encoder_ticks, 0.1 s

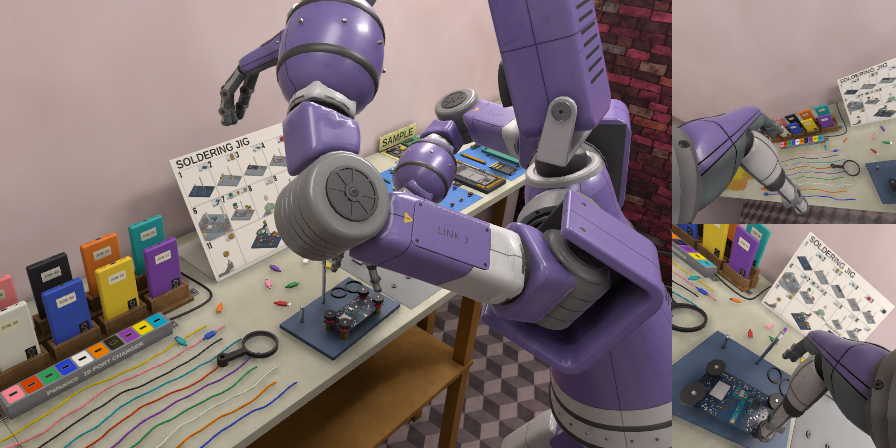R joints 103 50 -113 132 30 -87 115, 415 -173 91, 0 0 -100, 92 -38 0, 96, tips 15 -12 123, 23 101 126, 6 106 125, -10 40 66. L joints 138 34 -63 98 -97 111 -120, 464 111 541, 0 0 -100, -100 0 0, 96, tips 15 12 123, 21 -106 124, 4 -106 125, -13 -107 122. Torso joints 464. Base. Camera 111 870 877, 27 -81 -52, -94 -34 3
3219,2620,767,3545,2393,1059,3360,96,15,-12,123,23,101,126,6,106,125,-10,40,66,3615,2437,1328,3163,946,3311,687,96,15,12,123,21,-106,124,4,-106,125,-13,-107,122,464,0,0,2048

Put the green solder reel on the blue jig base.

3238,2703,757,3555,2378,1128,3283,84,15,2,125,23,95,126,6,97,125,-10,40,65,3615,2437,1328,3164,946,3312,688,96,15,12,123,21,-106,124,4,-106,125,-13,-107,122,464,0,0,2048
